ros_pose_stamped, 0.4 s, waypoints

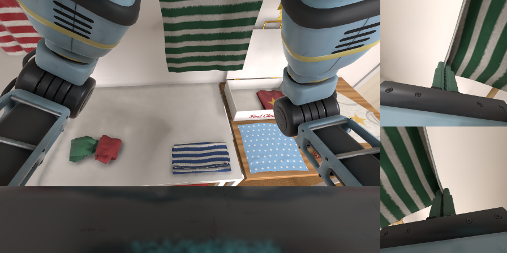R 566 -138 830, 95 6 29, -29 -2 96, 2. L 558 65 834, 95 6 29, 29 3 -96, 2. Base. Head 0 55. Camera 144 0 736, 57 0 -82, 0 -100 0
right_pose: {position: {x: 0.5660, y: -0.1376, z: 0.8300}, orientation: {x: 0.408, y: 0.434, z: 0.587, w: 0.548}}
right_gripper: {position: 0.0024}
left_pose: {position: {x: 0.5583, y: 0.0654, z: 0.8337}, orientation: {x: -0.432, y: 0.409, z: -0.547, w: 0.588}}
left_gripper: {position: 0.0019}
base: {forward: 0.0000, left: 0.0000, turn_left: 0.000}
head: {pan: 0.000, tilt: 0.959}

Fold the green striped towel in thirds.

right_pose: {position: {x: 0.5735, y: -0.1406, z: 0.7538}, orientation: {x: 0.457, y: 0.484, z: 0.547, w: 0.508}}
right_gripper: {position: 0.0000}
left_pose: {position: {x: 0.5649, y: 0.0624, z: 0.7572}, orientation: {x: -0.484, y: 0.457, z: -0.509, w: 0.546}}
left_gripper: {position: 0.0000}
base: {forward: -0.0001, left: 0.0002, turn_left: 0.000}
head: {pan: 0.000, tilt: 0.957}
